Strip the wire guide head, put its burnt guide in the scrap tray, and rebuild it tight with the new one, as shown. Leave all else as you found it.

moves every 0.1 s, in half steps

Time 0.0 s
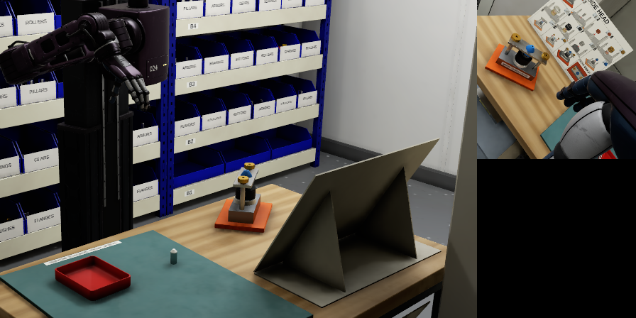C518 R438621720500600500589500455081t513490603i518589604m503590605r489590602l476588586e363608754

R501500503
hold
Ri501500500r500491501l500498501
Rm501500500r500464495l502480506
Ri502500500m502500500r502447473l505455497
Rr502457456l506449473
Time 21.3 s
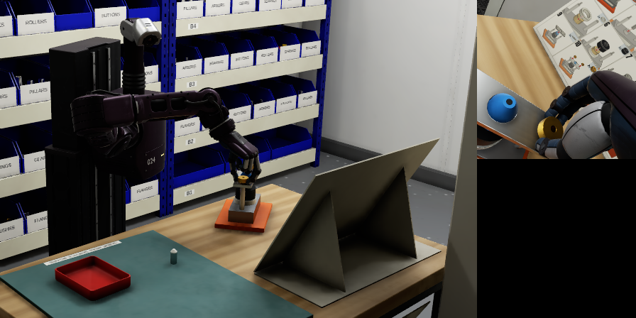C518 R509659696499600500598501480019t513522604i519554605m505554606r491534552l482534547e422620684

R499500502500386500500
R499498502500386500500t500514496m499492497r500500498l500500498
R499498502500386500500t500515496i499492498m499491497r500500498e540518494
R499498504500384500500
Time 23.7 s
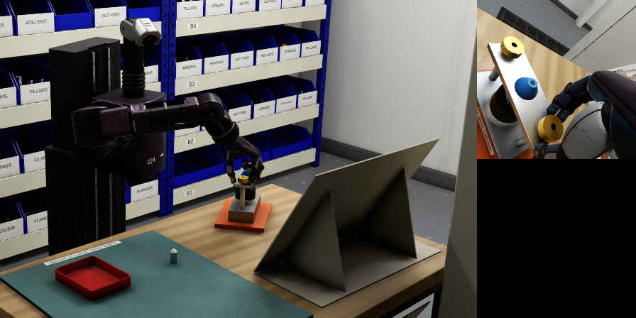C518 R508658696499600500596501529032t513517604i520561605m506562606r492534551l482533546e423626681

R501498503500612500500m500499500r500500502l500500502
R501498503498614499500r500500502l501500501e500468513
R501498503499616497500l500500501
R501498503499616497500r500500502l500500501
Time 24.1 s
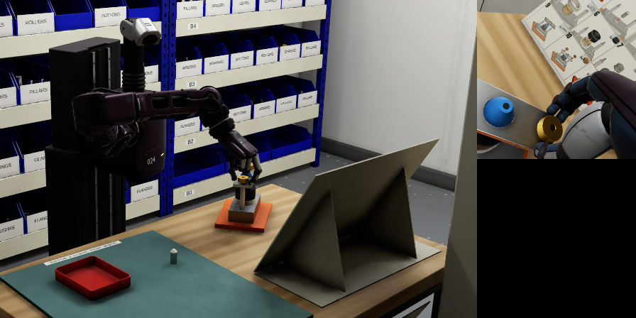C518 R508658696500600500587500450030t513518604i520561605m506561605r492534553l482533547e423619684

R501498503500616500500r500500502l500500501e561428546
R501500503499614502500l500500501e571400577
R499500502499614502500r500500502l500500501e580392602
R497496501497610501500l500500501e580412607
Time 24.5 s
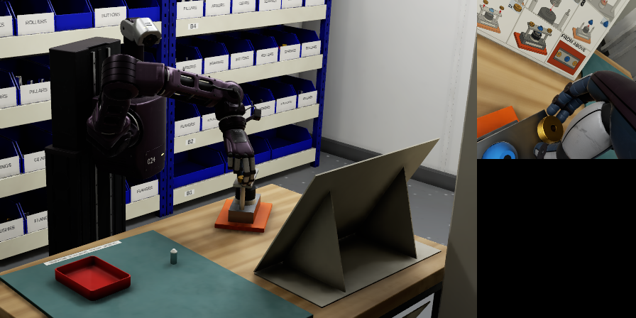C518 R508659696500600501524501403030t513518604i520561605m506561605r492534555l482533549e436601699

R499496502498572499500l501500501
Re524484529
R498500499500504500500
Rl500500501
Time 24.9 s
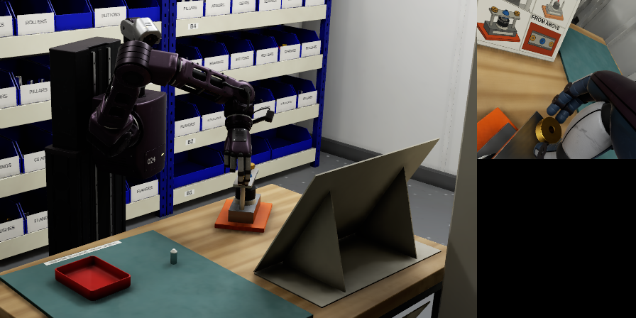C518 R508658696501600500503500400030t513518604i520561605m506561605r492534556l482533550e443595708

Rt500504500i500496500m500495500
hold
Rt500504500i500496500m500495500
R499500502500498500500t500499500i500496500m500494500
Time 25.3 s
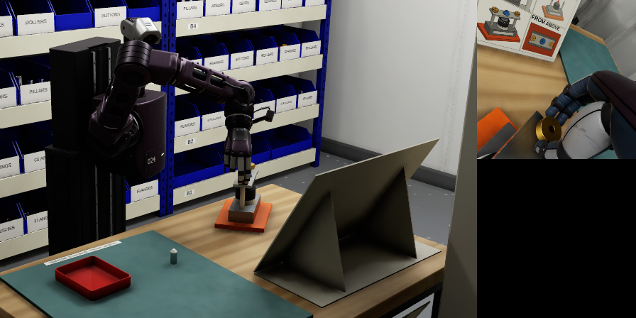C518 R508658696500600500503500400023t513521604i520557605m506555605r492534556l482533550e443594708

R499500502500494500500i500496500m500495500
R499498502500486500500i500496500m500499500
R501498503500472500500t500501500i499500500m500498499
R501500504500438500500t500508499i499498499m500496498r500500499l500500499
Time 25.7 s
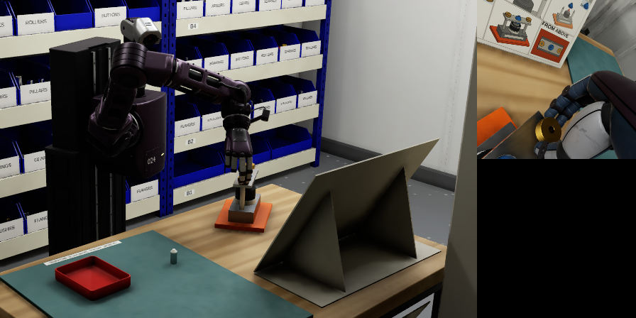C518 R508658696500600500518500402022t513519604i520555605m506553606r492534556l482533550e441595706

R501500504500406500500t501513497i499495498m499493497r500500497l500500498e427552427
R501500504500388500500l501500498e420590404
R501500504500386500500t500511497i499493498m500492497l501500498e428610406
R499498504500388500500t500511497m500491497r500500498l501500498e442608428
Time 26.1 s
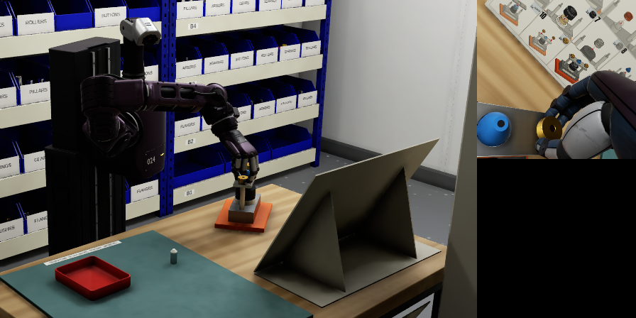C518 R508658696500600500582500443019t513522604i520555605m505553605r492534553l483533548e426610689

R499498504500386500500t500513496i499492498m500491496r500500498
R499498504500386500500t500514496m500490496r500500498l500500498
R499498504500388500500r500500498l500500498
R499500504500386500500r500500498
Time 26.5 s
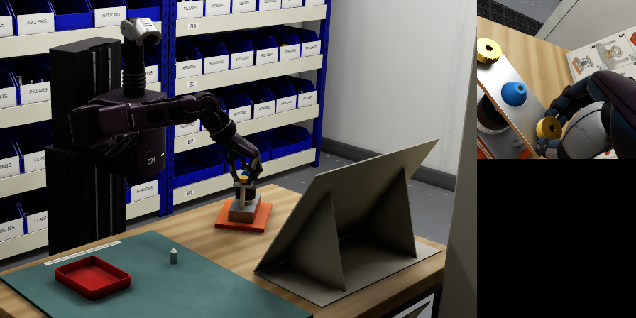C518 R509658696500600499598500520019t513523604i520555605m505553605r492533550l482533545e421625681

R499500504502384501500e539516496
R499498504502384501500r500501498l500501498
R499498504500392500500e573502508
R497498503500430500500
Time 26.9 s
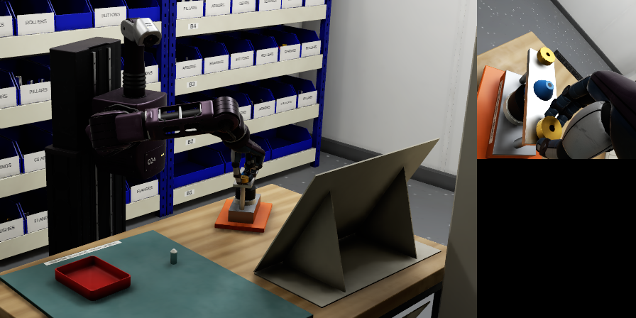C518 R509658696500600500556500583019t513523604i520555605m505553605r492534548l482534544e432628682

R497498503500472500500
R497498503t500511497i499494498m500492496r499501499l500501499
Rt500513497i499493498m499491496
R497498501500500500500t500513496i499492498m499490496
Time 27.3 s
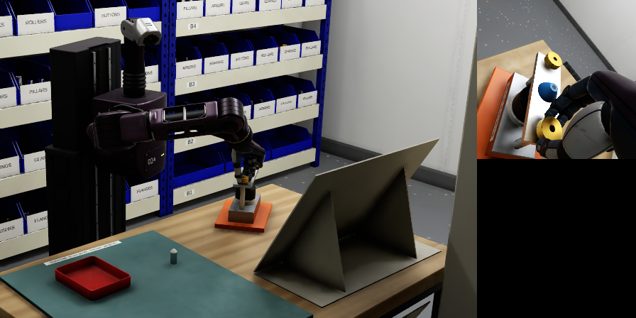C518 R509658696500600500551499586019t513523604i520554605m505553605r491535547l482535543e435628682

Rr500501499
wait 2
R499498504497502501500t500511497i499493498m500491497
R499498504497506501500t500505499i500497499m500496499
R497498503499516502500t500499500i500501500m500501500
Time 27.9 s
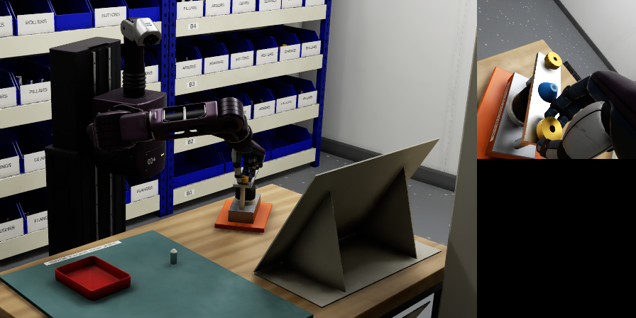C518 R509658696500600500552500585019t512522604i520554605m504553606r492536547l482535542e435628682

R497500501500532500500t500498500i500503500m500503500
R497500501498564499500t500496500i500505500m500505500
R499498502498594499500e435488497
R499498504500610500500t500498500
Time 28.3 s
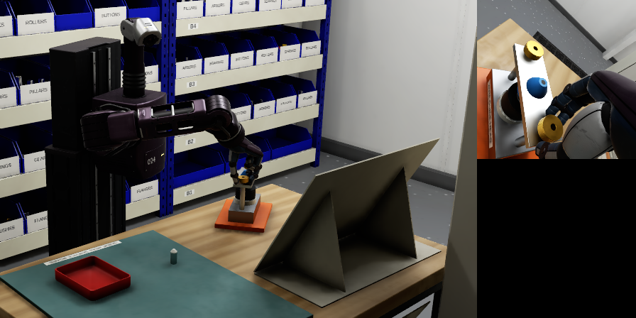C518 R508658696499600499583501556027t512519604i520559605m504558606r492536547l482535542e426627681

R499498504500612500500i500501500m500503499r500500501l500500502
R501498504501614498500t501500500m501502499r500498505l500499502
R501498503501616498500r500499504l501498505
R501498503500616500500r500499506l500499503
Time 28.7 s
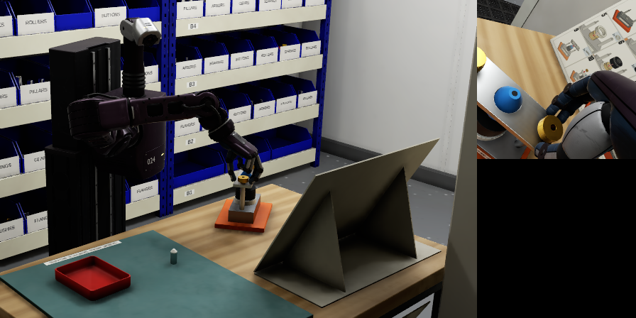C518 R508658696500600501598501479030t512518604i520560605m505561605r492534550l482534545e421621683

R501498503498616499500
R501498503498614499500r500499504l500500501e562428548
R501500503500614500500r500500502l500500501e573410573
R500498500499614502500l500500501e581408592
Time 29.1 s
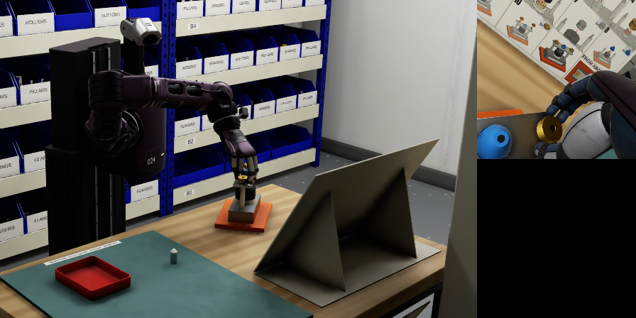C518 R508658696501600501552501414030t513518604i520560605m505561605r492534555l482533548e432606693

R499496502497608501500l500500501e582418603
R499496502497570501500l500500501e556450573
Rl500500501
Rl501499502
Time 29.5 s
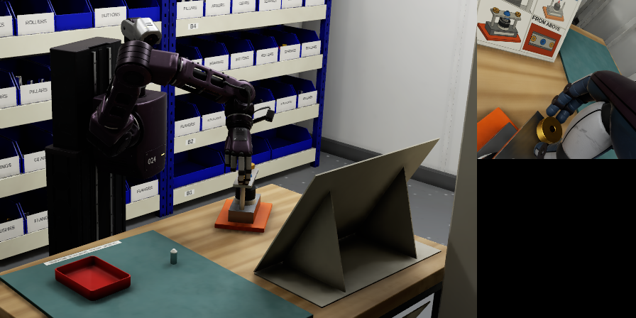C518 R508658696500600500503500400030t513518604i520560605m505561605r492534555l481533549e443595708

R499500502500500500500l501500501
Rl501500501
R501498504
hold
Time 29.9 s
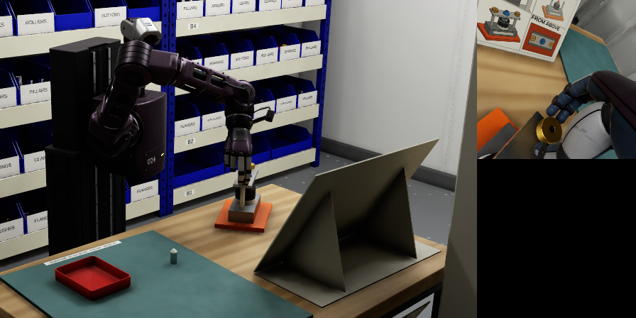C518 R508658696500600500503500400030t513518604i520560605m505561605r492534555l482533550e443595708

hold
R499500502
R499502502
hold
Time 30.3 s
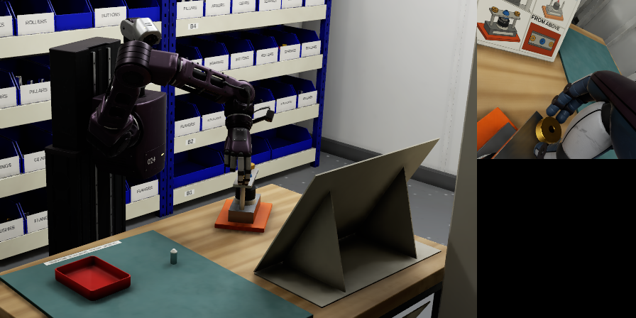C518 R508658696500600500503500400030t513518604i520560605m505561605r492534555l482533550e443595708

hold
hold
Rt500504500i500495500m500495500
hold
R499498504500498500500i500495500m500495500
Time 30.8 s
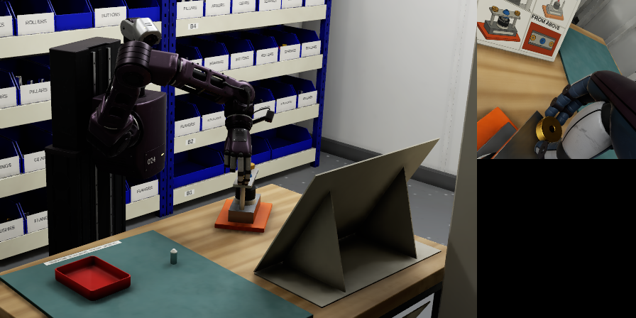C518 R508658696500600500503500400024t513520604i520556605m505557605r492534555l482533550e443595708

R499498502500494500500t500498500i500495500m500495500
R499498502500486500500i500499500m500495500
R501500503500472500500m500495500
R501500504500438500500t500504499i499497499m500499499
